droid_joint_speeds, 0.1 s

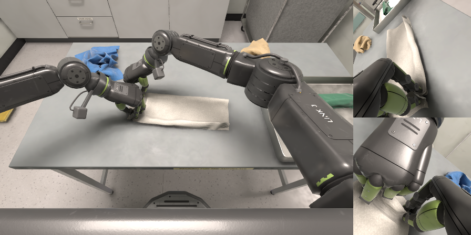R joints 75 1 -85 58 103 -57 -42, 498 141 838, -6 4 -100, -1 100 4, 0, tips 15 34 125, 25 48 125, 7 49 125, -10 43 56, -22 42 51. L joints 71 57 -86 111 98 -49 -43, 413 141 837, 7 -3 -100, -7 100 -3, 0, tips 14 -34 125, 25 -47 125, 7 -49 125, -10 -43 56, -22 -41 51. Torso joints 372. Base. Head 0 58. Camera 91 2 1326, 53 0 -85, 0 -100 0

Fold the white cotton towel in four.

[0.06, 0.03, 0.03, 0.07, 0.00, -0.05, 0.07, 1.00, 0.000, 0.000, 0.000, 0.000, 0.000, 0.000, 0.000, 0.000, 0.000, 0.000, 0.000, 0.000, 0.000, 0.000, 0.000, 0.07, 0.03, 0.05, 0.08, 0.03, -0.08, 0.08, 1.00, 0.000, 0.000, 0.000, 0.000, 0.000, 0.000, 0.000, 0.000, 0.000, 0.000, 0.000, 0.000, 0.000, 0.000, 0.000, 0.000, 0.000, 0.000, 0.00, 0.00, 0.00]
